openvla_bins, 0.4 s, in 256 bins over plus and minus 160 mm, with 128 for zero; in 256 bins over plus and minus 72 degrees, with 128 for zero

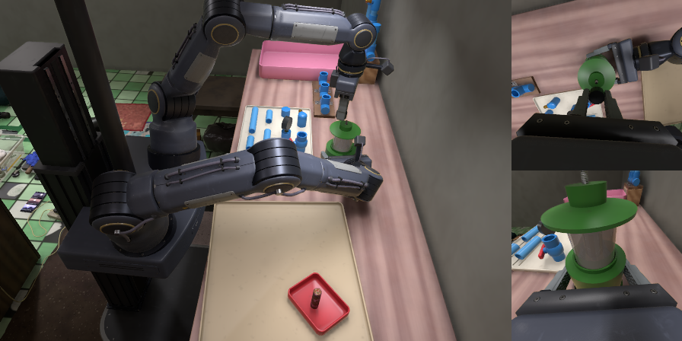R 255 -48 1108, -7 -36 93, 100 -5 5, 89. L 238 -161 1005, 0 73 68, -35 64 -68, 27. Base. Camera 1587, 0 -73 -68

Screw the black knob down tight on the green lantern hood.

128 128 128 128 128 128 183 134 129 128 128 118 119 40 128 128 128
